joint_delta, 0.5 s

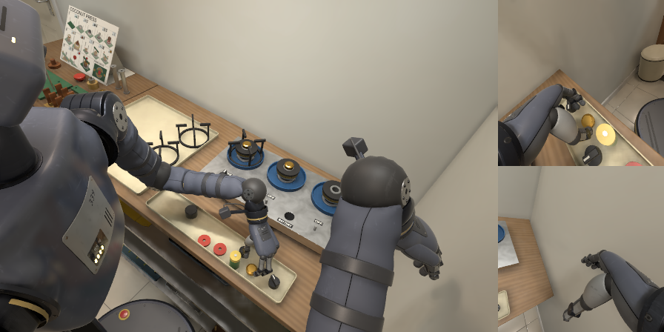R joints 85 18 -57 90 49 -103 55, 607 -59 432, 0 0 -100, 100 0 0, 96, tips 15 -12 123, 21 106 124, 4 106 125, -13 107 122, -28 104 102. L joints 10 22 -19 105 54 -81 -29, 430 113 65, -17 -11 -98, -52 85 0, 45, tips 15 -17 124, 24 -77 126, 7 -77 125, -10 -40 66, -21 -39 60. Torso joints 823. Base. Camera 323 -285 871, 10 70 -71, 99 -6 9

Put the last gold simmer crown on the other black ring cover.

L492498499489495516493499t500500500i500500500m500500500r500500500l500500500 B500500500
